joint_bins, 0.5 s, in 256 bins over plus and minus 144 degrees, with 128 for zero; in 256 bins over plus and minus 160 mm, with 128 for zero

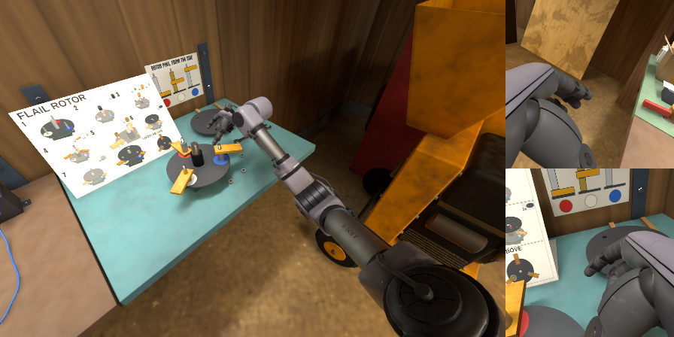R joints 43 41 75 43 -67 46, 677 -549 111, 47 49 -74, 73 -68 1, 57, tips 15 -4 124, 25 93 126, 5 43 75, -11 40 66, -27 38 59. L joints 46 6 103 -55 -106 99, 539 460 249, 71 41 -57, 50 -87 0, 96, tips 15 12 123, 26 -105 124, 5 -106 125, -16 -106 122, -40 -102 103. Torso joints 305. Base. Head -58 45. Camera 203 -69 581, 37 -60 -71, -85 -53 0

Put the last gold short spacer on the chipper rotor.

126 128 122 128 132 122 79 128 142 128 127 116 128 128 128 128 128 128 128 128 128 128 128 128 128 128 128 128 255 128 128 128 128 128 128 128 128 128 128 128 128 128 128 128 128 128 128 128 128 128
